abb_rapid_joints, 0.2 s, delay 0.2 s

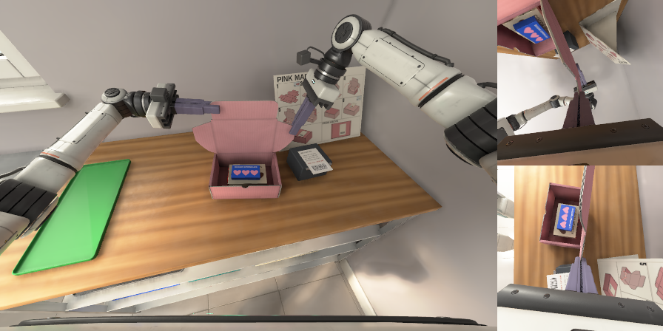R joints 89 25 -73 58 94 -94 -57, 599 -148 1029, 0 29 -96, 100 1 0, 2. L joints 60 35 -44 62 138 -75 88, 585 93 1116, 3 -100 -7, 97 1 23, 2. Torso joints 389. Base. Head 0 48. Camera 149 0 1356, 67 0 -74, 0 -100 0
T_ROB_R: MoveAbsJ [88.5,25.4,-72.7,57.7,94.2,-94.4,-57.4], vmax, fine, tool0;
T_ROB_R: g_MoveTo 2.0;
T_ROB_L: MoveAbsJ [59.8,34.6,-44.2,61.7,138.4,-75.4,88.0], vmax, fine, tool0;
T_ROB_L: g_MoveTo 2.0;
Set_torso [388.6];
Set_base [0.0,0.0,0.0];
Set_head [-0.1,48.0];

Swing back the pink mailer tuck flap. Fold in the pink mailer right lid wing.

T_ROB_R: MoveAbsJ [88.6,25.2,-72.7,57.4,94.3,-94.6,-57.5], vmax, fine, tool0;
T_ROB_R: g_MoveTo 0.0;
T_ROB_L: MoveAbsJ [52.6,36.8,-38.9,70.4,136.0,-71.7,62.3], vmax, fine, tool0;
T_ROB_L: g_MoveTo 0.2;
Set_base [0.2,0.0,0.0];
